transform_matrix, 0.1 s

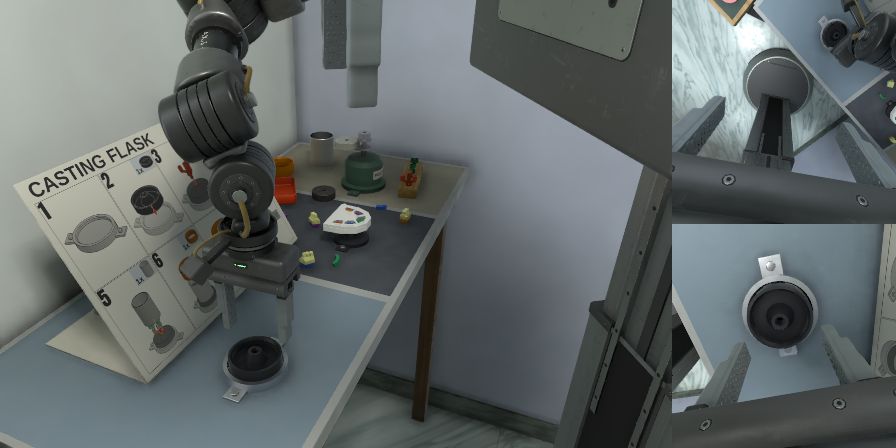R 408 -118 65, 0 0 -100, 87 -50 0, 71. L 316 28 423, 0 0 -100, 0 -100 0, 110. Base. Camera 391 451 519, -13 -87 -48, -99 16 -1
right matrix: 0.500 0.866 0.001 0.408 0.866 -0.500 0.000 -0.118 0.000 0.001 -1.000 0.065; gripper: 0.071
left matrix: 1.000 0.001 0.000 0.316 0.001 -1.000 -0.001 0.028 0.000 0.001 -1.000 0.423; gripper: 0.110
base: 0.000 0.000 0.000

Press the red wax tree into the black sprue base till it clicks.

right matrix: 0.492 0.870 0.001 0.387 0.870 -0.492 0.000 -0.162 0.000 0.001 -1.000 0.088; gripper: 0.048
left matrix: 1.000 0.001 0.000 0.316 0.001 -1.000 -0.001 0.027 0.000 0.001 -1.000 0.423
